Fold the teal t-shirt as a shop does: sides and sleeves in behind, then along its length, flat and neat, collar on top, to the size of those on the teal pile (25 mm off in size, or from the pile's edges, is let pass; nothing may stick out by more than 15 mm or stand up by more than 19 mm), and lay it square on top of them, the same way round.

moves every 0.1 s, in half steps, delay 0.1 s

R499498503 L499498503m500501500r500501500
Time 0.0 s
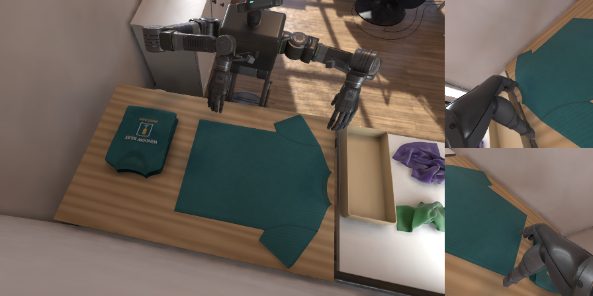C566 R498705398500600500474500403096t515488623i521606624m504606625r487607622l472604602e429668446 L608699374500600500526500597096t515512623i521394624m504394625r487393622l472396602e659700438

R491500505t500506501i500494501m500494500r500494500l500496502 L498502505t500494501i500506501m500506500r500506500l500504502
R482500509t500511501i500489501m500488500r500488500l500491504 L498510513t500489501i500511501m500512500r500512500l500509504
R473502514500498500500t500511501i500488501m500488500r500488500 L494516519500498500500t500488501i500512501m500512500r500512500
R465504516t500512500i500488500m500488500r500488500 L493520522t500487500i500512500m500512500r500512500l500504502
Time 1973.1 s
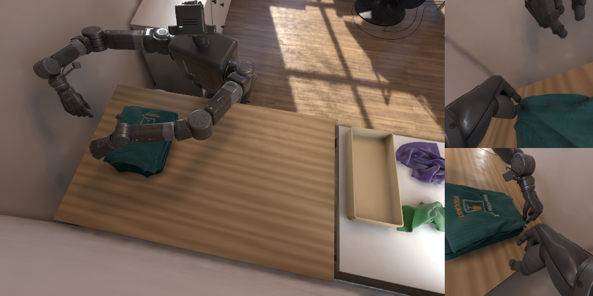C566 R345721392509599505548500412021t515522625i515572626m506544574r490541566l479539559e343698481 L362739348473596496595527516000t515462626i517448626m506455563r490457556l478458551e477699363

L494520494
L497518495500496500500
L499510498
hold
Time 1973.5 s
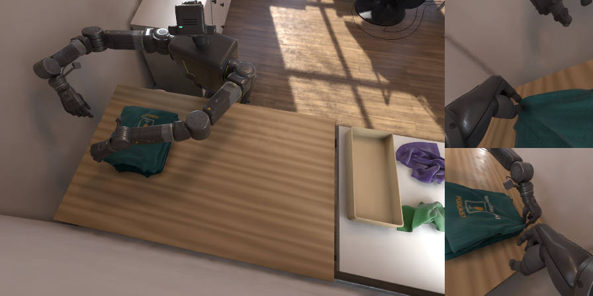C566 R345721392509599505548500412021t515522625i515572626m506544574r490541566l479539559e343698481 L361743347473596495594527518000t515462626i517448626m506455563r490457556l478458551e475702364

hold
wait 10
L504500503501500497500
L504502503502500492500
L505504504502500490500
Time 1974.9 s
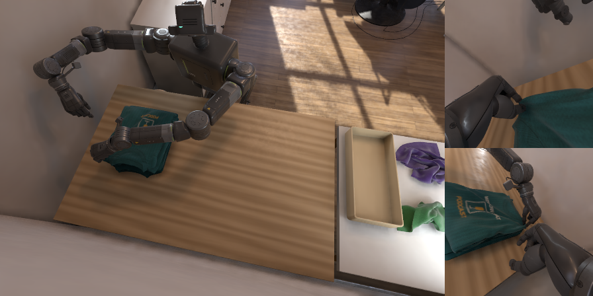C566 R345721392509599505548500412021t515522625i515572626m506544574r490541566l479539559e343698481 L361744347474596495595527518000t515462626i517448626m506455563r490457556l478458551e474703364

L504504503501500493500
L504502503500500496500
L504498503501500497500
hold
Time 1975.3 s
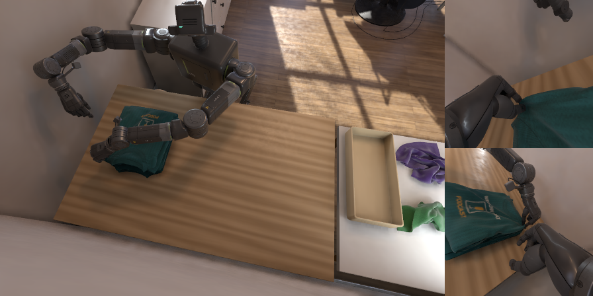C566 R345721392509599505548500412021t515522625i515572626m506544574r490541566l479539559e343698481 L361745347479598496596521518000t515462626i517448626m506455563r490457556l478458551e472702366

hold
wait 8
Lt501490496i501508497m500500501r500501501l500500501
L503498501t500498498i499499499m500501505r500500503l501501504
Lt500507499i498489500m500502508r500502508l501502506
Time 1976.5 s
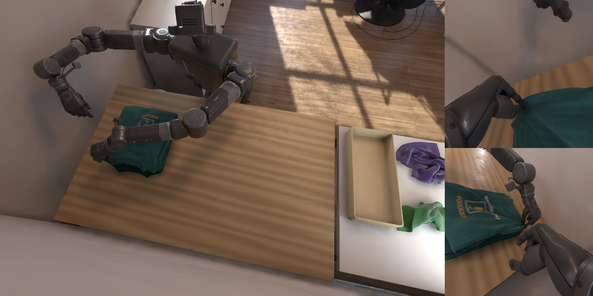C566 R345721392509599505548500412021t515522625i515572626m506544574r490541566l479539559e343698481 L361745347480598496596520518000t515463625i517449626m506455563r490457556l478458551e472702366

L503498501t500508499i498486500m500500506r500502508l501502506
Lt500509500i498486499m500500506r500502506l500501504
Lt500505500i499493499m500500502r500501503l500501503
Li500498500m500500502
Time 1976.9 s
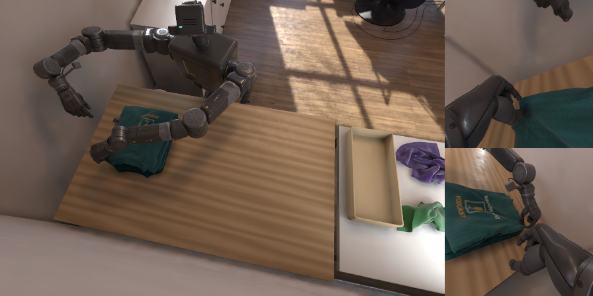C566 R345721392509599505548500412021t515522625i515572626m506544574r490541566l479539559e343698481 L361745347480598496596520518011t515472624i515435625m507457572r490460565l478461559e471702366

Lm500500502
hold
hold
L503496501
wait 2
L504494503
hold
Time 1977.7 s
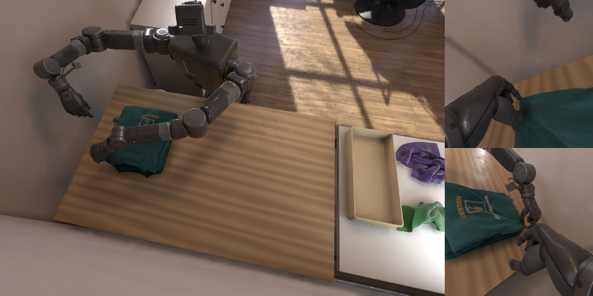C566 R345721392509599505548500412021t515522625i515572626m506544574r490541566l479539559e343698481 L361745347480598496596520518012t515472624i515435625m507457574r490460566l478461560e471702366

L503492501
L503490501
L504484503
L504478503
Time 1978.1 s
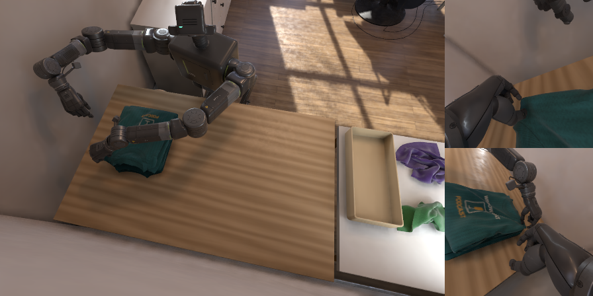C566 R345721392509599505548500412021t515522625i515572626m506544574r490541566l479539559e343698481 L361744347480598496596520518012t515472624i515435625m507457574r490460566l478461560e471702367

L505474502
L505472502
L505470502
L503474501
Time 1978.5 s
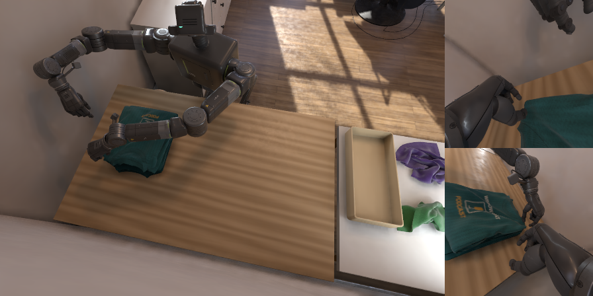C566 R345721392509599505548500412021t515522625i515572626m506544574r490541566l479539559e343698481 L361738347480598496596520518012t515472624i515435625m507457574r490460566l478461560e472700366

hold
hold
Ri500499500 L505498502i500499500
R505496502t500498500i500502500 L511492503500496500500t500506500i500494500
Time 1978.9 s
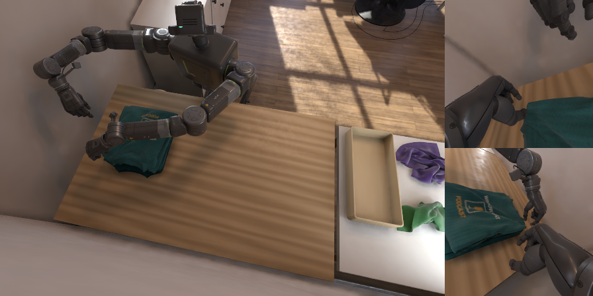C566 R345721392509599505548500412021t515522625i515572626m506544574r490541566l479539559e343698481 L361736347480598496596520518012t515472624i515435625m507457574r490460566l478461560e471698367

R509494500501502502500 L521484505501494497500t500509500i500491500e512478493
R510492502501504502500 L526480507501492497500
R512494501501506502500 L526478507501490497500
R510496502501506502500 L527480508503488496500
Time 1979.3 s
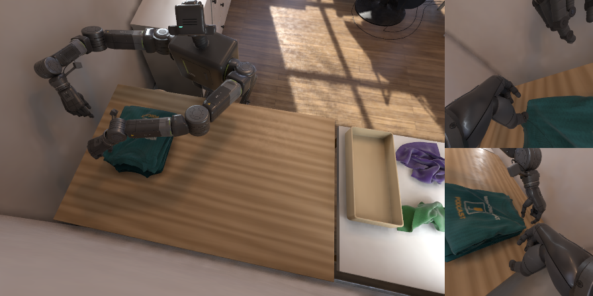C566 R346721392509599505546501411024t515520625i516574626m506544574r490541566l479539559e343697481 L365734348482598496595519523024t515480624i515426625m507457574r490460566l478461560e475694365

R510494502501506502500 L530478509503488496500
R513494502502506504500 L532476508502488495500
R514492501502506504500 L534476509502488495500
R514492501501506502500 L536474513502486495500
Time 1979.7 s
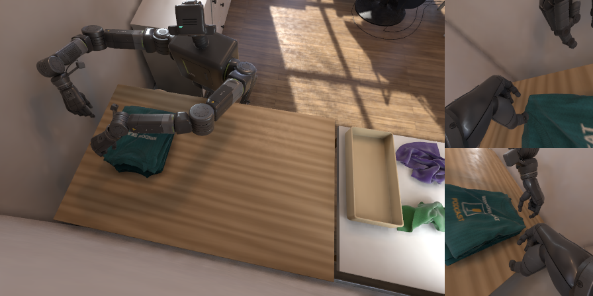C566 R348720392507600506542503409024t515520625i516574626m506544574r490541566l479539559e343697482 L371729350485599496593516532025t515481624i515425625m507457574r490460566l478461560e479689363

R514494501501506502500 L539474513502486495500
R517494502502506504500 L539474513503484494500
R517492502502508504500 L540476515503484494500
R516492501502508504500 L541478517503484494500e517466502
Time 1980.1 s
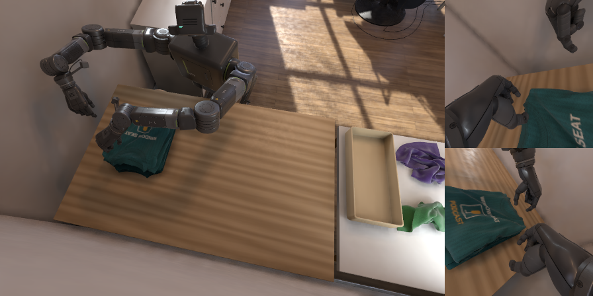C566 R351719393506600507538504407024t515520625i516574626m506544574r490541566l479539559e344696483 L379724352490599496590511543025t515481624i515425625m507457574r490460566l478461560e485682362

R516492501502508504500 L542480516503484494500e521464505
R519492501502508504500 L543480518503482494500
R519490501501508502500 L544480520503482494500
R520492503501508502500 L544484520503484494500
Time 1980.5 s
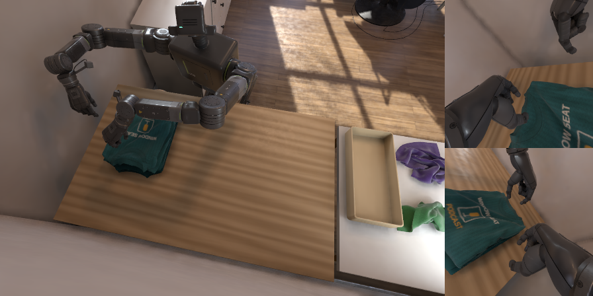C566 R354718393504600508532506405024t515520625i516574626m506544574r490541566l479539559e344695483 L387720356494600497584506554025t515481624i515425625m507457574r490460566l478461560e490674362

R519492501502508504500 L543484522503486494500
R521492500502508504500 L544484524504486495500
R521492500502506504500 L544484524504486495500
R521492500501506502500 L544486524504488495500
